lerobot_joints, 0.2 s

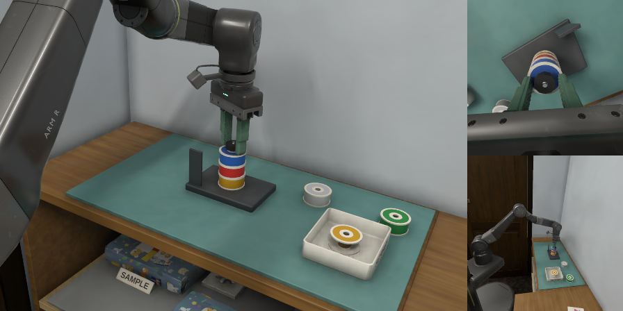R joints 45 57 49 0 75 34, 484 -521 898, 0 0 -100, 98 19 0, 39. Torso joints 407. Base. Camera -321 -124 1311, 80 -40 -44, -42 -91 5
{"j1.pos": 45.2, "j2.pos": 56.5, "j3.pos": 48.8, "j4.pos": -0.2, "j5.pos": 74.5, "j6.pos": 33.8, "grip.pos": 35, "t1.pos": 407.1, "forward.pos": 0.0, "left.pos": 0.0, "turn_left.pos": 0.0}

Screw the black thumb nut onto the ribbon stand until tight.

{"j1.pos": 45.2, "j2.pos": 56.5, "j3.pos": 48.7, "j4.pos": -0.1, "j5.pos": 74.7, "j6.pos": 6.7, "grip.pos": 35, "t1.pos": 407.1, "forward.pos": -0.1, "left.pos": 0.1, "turn_left.pos": 0.0}
